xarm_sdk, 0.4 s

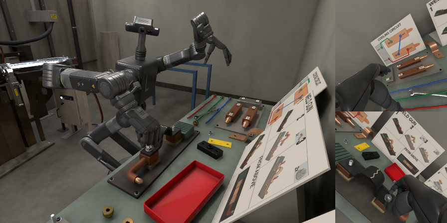R 332 -600 80, -1 0 -100, 99 -12 -1, 12, tips 15 28 125, 16 66 125, 6 43 69, -10 41 59, -22 41 54. L 500 -44 268, 0 0 -100, -100 0 0, 96, tips 15 12 123, 21 -106 124, 4 -106 125, -13 -107 122, -28 -104 102. Base. Camera 538 -1095 437, -25 88 -40, 96 28 1
right.set_servo_cartesian([332.5, -600.2, 79.8, -179.6, -0.1, 82.8])
right.set_gripper_position(110)
right.move_thumb(15.4, 27.6, 124.5)
right.move_index(15.8, 66.5, 125.5)
right.move_middle(6.5, 43.4, 68.7)
right.move_ring(-10.0, 41.4, 59.3)
right.move_little(-22.0, 40.6, 53.8)
left.set_servo_cartesian([500.5, -43.9, 267.6, 179.9, 0.1, -90.0])
left.set_gripper_position(850)
left.move_thumb(15.0, 12.0, 123.1)
left.move_index(21.1, -105.6, 124.2)
left.move_middle(4.0, -106.2, 125.3)
left.move_ring(-12.5, -106.9, 121.5)
left.move_little(-28.1, -104.4, 102.2)
base.move(0.0, 0.0, 0.0)

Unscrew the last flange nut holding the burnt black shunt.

right.set_servo_cartesian([333.7, -600.3, 79.5, -179.8, 0.2, 41.0])
right.set_gripper_position(108)
right.move_thumb(15.5, 27.2, 124.5)
right.move_index(14.8, 66.4, 125.5)
right.move_middle(6.5, 42.4, 72.0)
right.move_ring(-9.9, 39.4, 63.3)
right.move_little(-21.7, 40.0, 57.8)
left.set_servo_cartesian([501.0, -44.5, 267.0, 179.9, 0.2, -90.0])
base.move(-0.1, 0.1, 0.0)
